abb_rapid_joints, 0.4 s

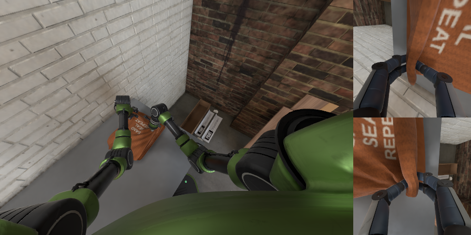R joints -25 14 91 27 -100 70, 540 24 97, 37 -1 -93, 67 -69 28, 4, tips 0 -10 144, 12 12 146, -12 11 146. L joints -5 27 72 -14 -100 -37, 692 171 98, 48 -22 -85, -60 63 -50, 3, tips 0 10 144, 12 -11 146, -12 -10 146. Torso joints 688. Base. Head -15 58. Camera 101 -17 879, 51 -14 -85, -26 -97 0
T_ROB_R: MoveAbsJ [-25.2,13.7,91.2,27.5,-100.1,69.9], vmax, fine, tool0;
T_ROB_R: g_MoveTo 4.0;
T_ROB_R: Set_thumb [0.0,-9.7,143.5];
T_ROB_R: Set_index [11.5,12.0,145.8];
T_ROB_R: Set_middle [-11.5,10.9,145.8];
T_ROB_L: MoveAbsJ [-4.8,26.8,71.7,-13.5,-100.3,-37.3], vmax, fine, tool0;
T_ROB_L: g_MoveTo 3.5;
T_ROB_L: Set_thumb [0.0,9.8,143.6];
T_ROB_L: Set_index [11.5,-11.2,145.6];
T_ROB_L: Set_middle [-11.5,-10.3,145.5];
Set_torso [687.6];
Set_base [0.0,0.0,0.0];
Set_head [-14.9,58.1];

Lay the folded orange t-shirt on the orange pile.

T_ROB_R: MoveAbsJ [-23.1,14.6,88.7,29.4,-100.4,68.6], vmax, fine, tool0;
T_ROB_R: g_MoveTo 0.0;
T_ROB_R: Set_thumb [0.0,2.6,138.0];
T_ROB_R: Set_index [11.5,1.6,141.3];
T_ROB_R: Set_middle [-11.5,0.3,141.4];
T_ROB_L: MoveAbsJ [-5.9,28.9,67.3,-14.5,-99.7,-35.6], vmax, fine, tool0;
T_ROB_L: g_MoveTo 0.0;
T_ROB_L: Set_thumb [0.0,-3.3,137.5];
T_ROB_L: Set_index [11.5,-0.6,141.4];
T_ROB_L: Set_middle [-11.5,0.0,141.6];
Set_base [0.1,-0.2,0.0];
